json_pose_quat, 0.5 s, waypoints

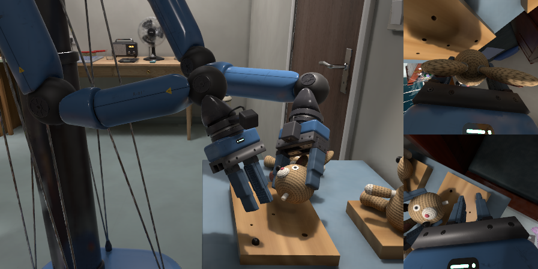R 591 -70 880, 56 -11 -82, -30 -95 -8, 26. L 624 28 880, 16 -72 -68, 85 -25 46, 72. Base. Camera 794 -542 1188, -53 78 -34, 83 56 0
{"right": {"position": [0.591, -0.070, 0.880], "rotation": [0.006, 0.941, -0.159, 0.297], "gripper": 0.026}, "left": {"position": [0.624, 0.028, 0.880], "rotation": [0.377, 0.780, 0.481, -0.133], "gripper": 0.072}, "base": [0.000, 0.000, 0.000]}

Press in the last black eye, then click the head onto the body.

{"right": {"position": [0.575, -0.079, 0.853], "rotation": [0.043, 0.932, -0.113, 0.341]}, "left": {"position": [0.623, 0.028, 0.881], "rotation": [0.382, 0.785, 0.468, -0.133], "gripper": 0.062}}
